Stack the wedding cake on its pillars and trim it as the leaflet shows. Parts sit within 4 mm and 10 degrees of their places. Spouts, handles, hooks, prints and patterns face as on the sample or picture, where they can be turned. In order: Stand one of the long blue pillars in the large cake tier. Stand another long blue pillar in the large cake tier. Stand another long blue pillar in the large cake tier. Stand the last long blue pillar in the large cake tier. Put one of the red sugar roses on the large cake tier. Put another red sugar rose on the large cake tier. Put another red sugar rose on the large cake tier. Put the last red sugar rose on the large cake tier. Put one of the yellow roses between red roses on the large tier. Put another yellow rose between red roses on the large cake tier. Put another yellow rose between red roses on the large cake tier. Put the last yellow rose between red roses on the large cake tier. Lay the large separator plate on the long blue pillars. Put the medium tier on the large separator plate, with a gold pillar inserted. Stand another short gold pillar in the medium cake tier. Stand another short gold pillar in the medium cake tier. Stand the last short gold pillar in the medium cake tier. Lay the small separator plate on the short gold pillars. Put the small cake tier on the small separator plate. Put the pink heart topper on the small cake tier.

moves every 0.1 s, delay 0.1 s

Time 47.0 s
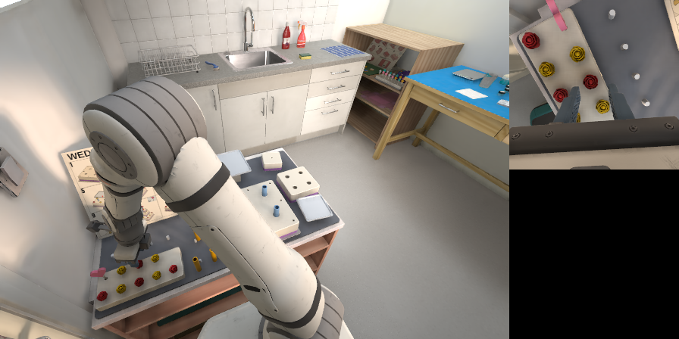C544 R409666326479598499495500600040e471533303

hold
hold
hold
R501505500
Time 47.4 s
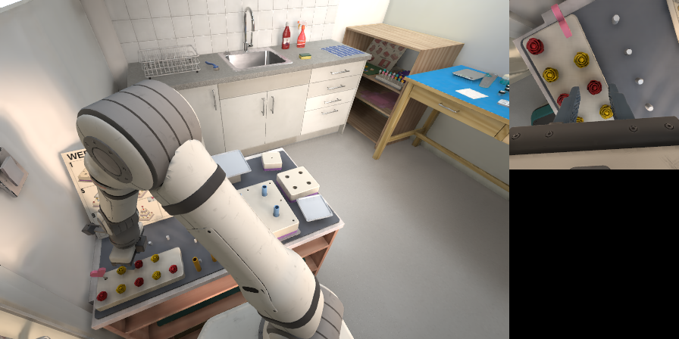C544 R407666325479598499495500600040e470534302

R502511500
R501515500
R501517500
R500515500
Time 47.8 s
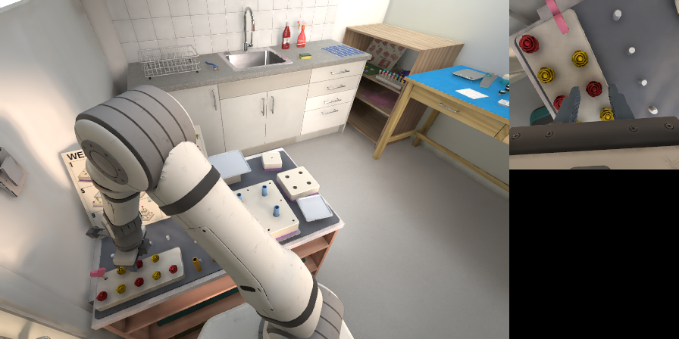C544 R408672325479598499495500600040e466537304

R500512500
R500506500
hold
hold
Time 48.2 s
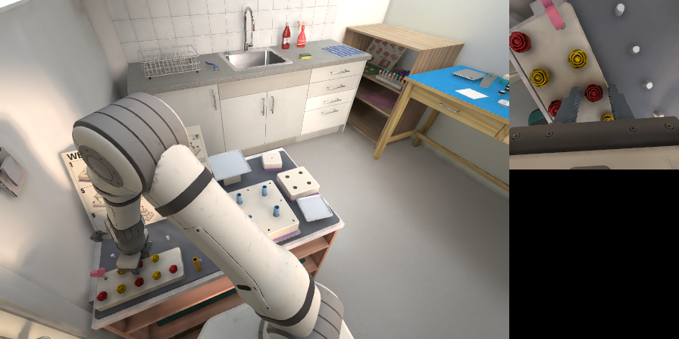C544 R408676325479598499495500600040e464539305

R500500500500500500482
hold
hold
hold
hold
